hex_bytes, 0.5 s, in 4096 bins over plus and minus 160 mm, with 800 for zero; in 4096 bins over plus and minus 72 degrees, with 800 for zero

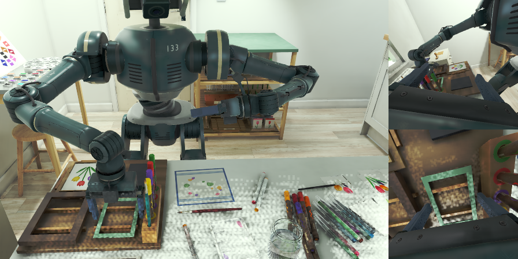R -200 565 577, 0 100 1, 100 0 4, 110. L 5 365 771, -99 15 -4, 3 45 89, 110. Base. Camera 601, 0 48 88, 100 0 0

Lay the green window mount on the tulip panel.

7FB7FC80C800800800095800800800800800800000800800800
